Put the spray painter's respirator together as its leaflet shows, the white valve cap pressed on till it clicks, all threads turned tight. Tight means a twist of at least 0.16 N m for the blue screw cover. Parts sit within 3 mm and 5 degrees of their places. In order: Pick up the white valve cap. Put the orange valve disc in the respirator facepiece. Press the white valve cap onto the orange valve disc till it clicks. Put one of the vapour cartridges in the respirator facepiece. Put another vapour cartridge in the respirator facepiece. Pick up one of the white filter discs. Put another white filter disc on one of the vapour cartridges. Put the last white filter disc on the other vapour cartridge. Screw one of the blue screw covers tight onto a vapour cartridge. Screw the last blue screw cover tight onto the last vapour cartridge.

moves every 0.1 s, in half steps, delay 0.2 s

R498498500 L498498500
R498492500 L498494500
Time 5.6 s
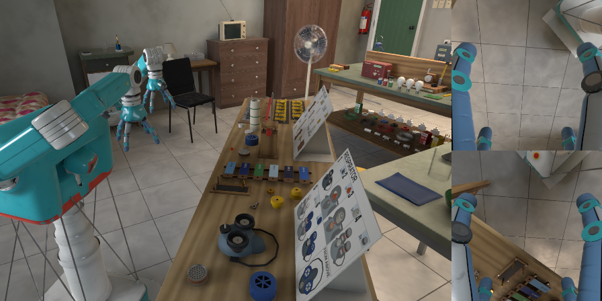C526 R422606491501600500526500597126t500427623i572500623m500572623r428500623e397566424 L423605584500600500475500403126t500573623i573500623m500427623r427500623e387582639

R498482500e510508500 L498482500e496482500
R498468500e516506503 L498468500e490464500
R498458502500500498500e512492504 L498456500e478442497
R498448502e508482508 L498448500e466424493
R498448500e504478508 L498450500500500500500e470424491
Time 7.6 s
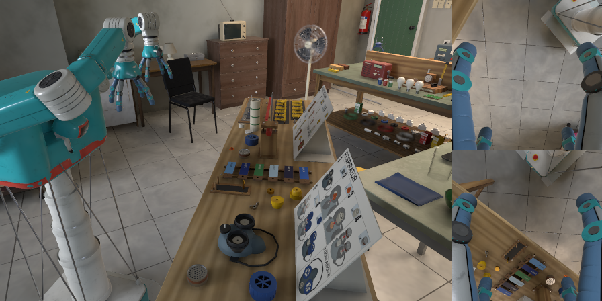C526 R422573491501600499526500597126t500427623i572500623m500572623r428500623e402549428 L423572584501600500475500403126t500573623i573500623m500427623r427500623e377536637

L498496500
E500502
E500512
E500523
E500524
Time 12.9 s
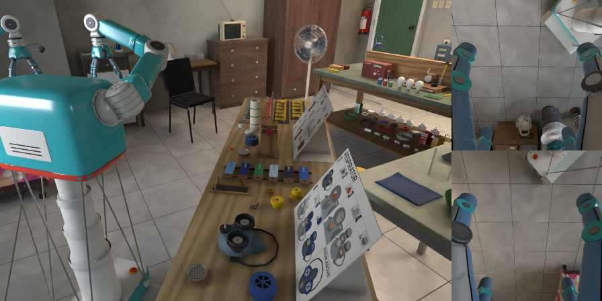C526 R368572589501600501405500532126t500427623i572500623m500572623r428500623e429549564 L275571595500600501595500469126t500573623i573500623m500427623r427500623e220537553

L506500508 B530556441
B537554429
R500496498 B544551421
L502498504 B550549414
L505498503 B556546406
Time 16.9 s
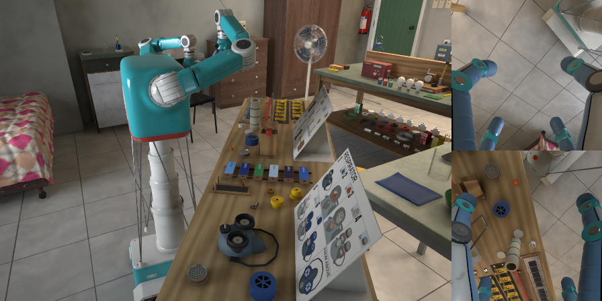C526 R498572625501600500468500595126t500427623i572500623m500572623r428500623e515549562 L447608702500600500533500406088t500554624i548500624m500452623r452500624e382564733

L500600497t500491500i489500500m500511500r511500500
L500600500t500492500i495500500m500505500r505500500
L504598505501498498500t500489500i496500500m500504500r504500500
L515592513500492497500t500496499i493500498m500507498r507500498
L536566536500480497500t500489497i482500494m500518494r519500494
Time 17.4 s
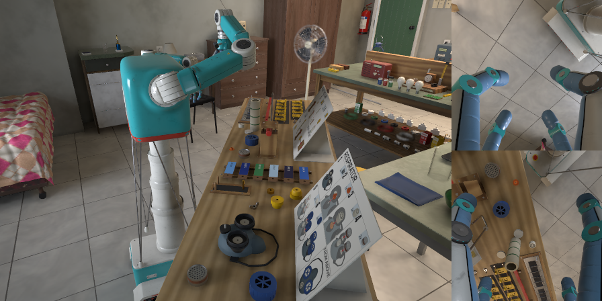C526 R498572625501600500468500595126t500427623i572500623m500572623r428500623e515549562 L447637703500600500533500406061t500541624i534500624m500466624r466500624e382578734

L558538557501468498500t500498499i498500499m500502499r503500499
L579516552502460501500t500491498i493500498m500507498r508500498
L591502531500454500500t500500502i509500503m500491503r491500503
L597496499500454500500t500501501r492500502e591560489
L594496472500458500500e603558480
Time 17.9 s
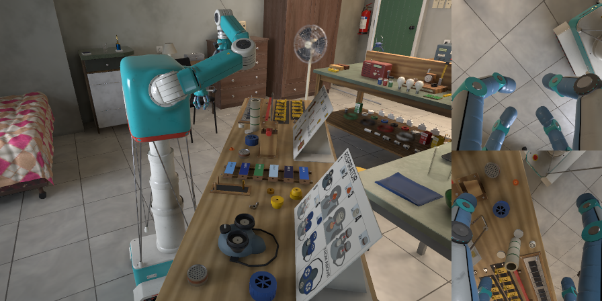C526 R498572625501600500468500595126t500427623i572500623m500572623r428500623e515549562 L462651714500600500558500418040t500530622i524500621m500476621r477500621e390595733

L595496457501460498500e603548473
L593496453501460498500e603524473
L591496452500460500500e600506474
L591498452500460500500e598504467
L593498453500460500500e596494463
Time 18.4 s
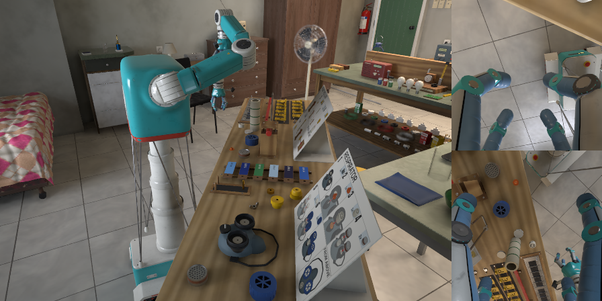C526 R498572625501600500468500595126t500427623i572500623m500572623r428500623e515549562 L489651705500600500585500448050t500532623i532500623m500468623r468500623e417608728

L593498453500460500500e590492457
L587506454501462498500
L576518459500466497500
L550532475498478499500
L523540489500490500500
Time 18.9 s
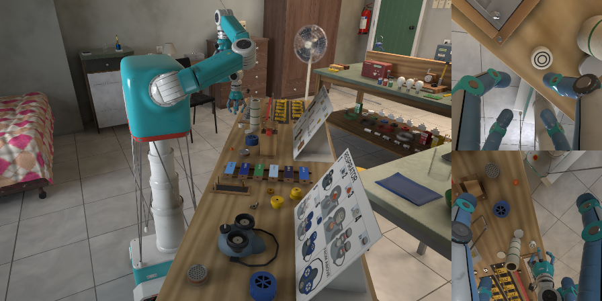C526 R498572625501600500468500595126t500427623i572500623m500572623r428500623e515549562 L514652692499600500598501483050t500532623i532500623m500468623r468500623e444607716

L505528496
hold
hold
hold
hold
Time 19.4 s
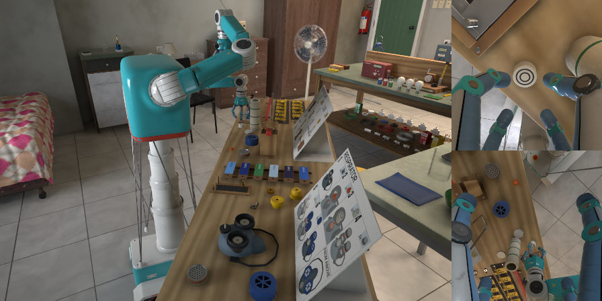C526 R498572625501600500468500595126t500427623i572500623m500572623r428500623e515549562 L519659690499600500599501490050t500532623i532500623m500468623r468500623e450610710

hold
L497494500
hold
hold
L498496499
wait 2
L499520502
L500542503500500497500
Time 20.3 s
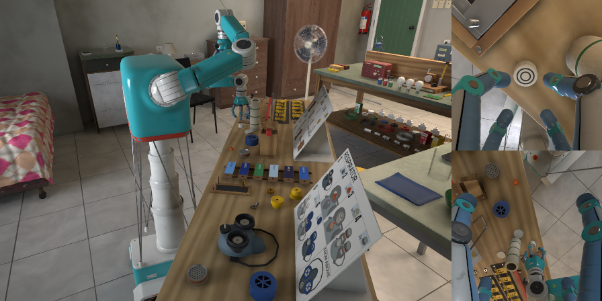C526 R498572625501600500468500595126t500427623i572500623m500572623r428500623e515549562 L519659690500600500599500490050t500532623i532500623m500468623r468500623e449610710

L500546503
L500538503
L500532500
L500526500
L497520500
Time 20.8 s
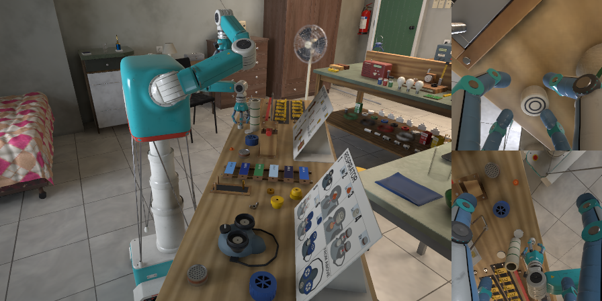C526 R498572625501600500468500595126t500427623i572500623m500572623r428500623e515549562 L519669691500600500599499490050t500532623i532500623m500468623r469500622e448613709

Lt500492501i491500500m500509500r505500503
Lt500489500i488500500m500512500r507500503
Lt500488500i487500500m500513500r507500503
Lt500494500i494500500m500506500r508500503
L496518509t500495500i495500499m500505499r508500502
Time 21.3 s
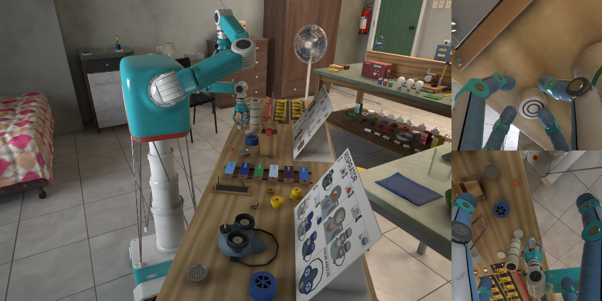C526 R497572625501600500468500595126t500427623i572500623m500572623r428500623e515549562 L520670690501600498599499489034t500524623i524500624m500476624r474500621e449614708

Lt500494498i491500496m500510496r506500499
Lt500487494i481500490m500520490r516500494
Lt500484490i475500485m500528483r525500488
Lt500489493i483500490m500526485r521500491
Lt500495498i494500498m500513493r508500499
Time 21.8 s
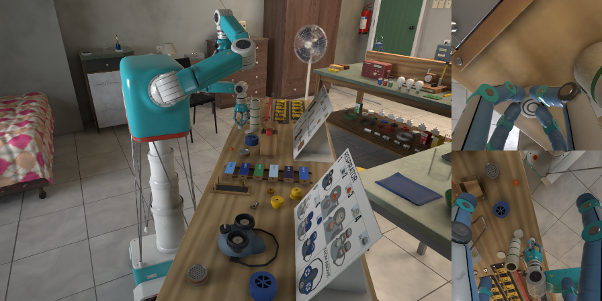C526 R497572625501600500468500595126t500427623i572500623m500572623r428500623e515549562 L519670690501600498599499490013t500510619i507500618m500484622r481500619e449614708

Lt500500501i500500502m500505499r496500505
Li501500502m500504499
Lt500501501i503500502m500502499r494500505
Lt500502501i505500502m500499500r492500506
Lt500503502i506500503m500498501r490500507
